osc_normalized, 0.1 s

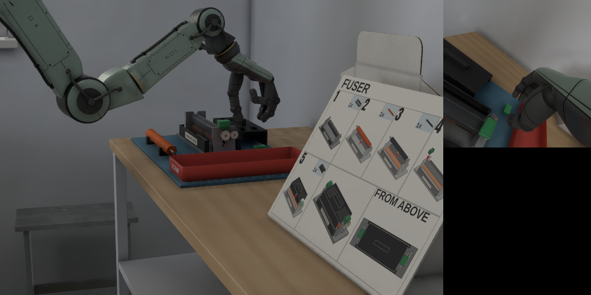R 714 43 117, 1 0 -100, 100 -9 1, 42, tips 19 26 148, 30 86 150, 8 87 150, -13 48 79. Base. Camera -44 -1432 411, 41 89 -22, 91 -42 1

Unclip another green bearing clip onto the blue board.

[-0.096, 0.059, 0.029, 0.000, 0.000, 0.000, 0.29, 0.000, 0.000, 0.000, 0.000, 0.000, 0.000, 0.000, 0.000, 0.000, 0.000, 0.000, 0.000, 0.000, 0.000, 0.000]
